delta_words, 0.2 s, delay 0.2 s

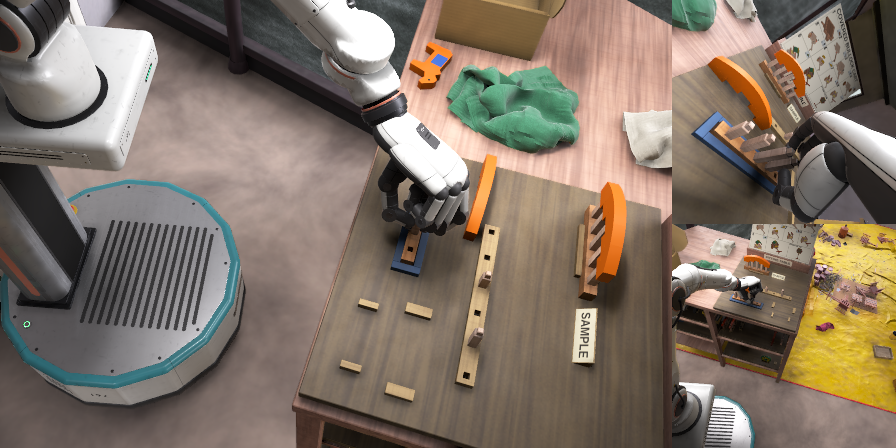R 165 772 477, -9 90 -44, 92 -9 -38, 0, tips 22 51 153, 28 78 155, 9 64 89, -15 61 80, -32 60 73. Base. Camera 838, 4 84 53, 100 -5 0

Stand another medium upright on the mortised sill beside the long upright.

R left 2 down 9 tipaway 0t505514494i501487493m500500500r500500499l501500500 B500500500
